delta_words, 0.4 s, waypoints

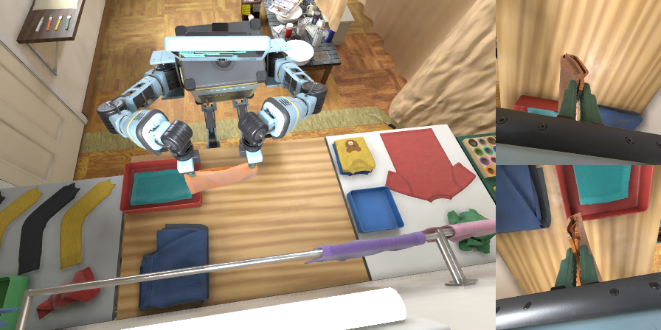R -188 789 349, 3 99 -11, -18 11 98, 8. L 32 791 386, 2 99 -10, 18 -11 -98, 7. Base. Camera 1835, 2 90 43, 100 -2 0

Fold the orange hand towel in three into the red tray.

R left 58 up 4 near 19 tipaway 0 close 3 L left 58 up 4 near 19 close 1 B500500500
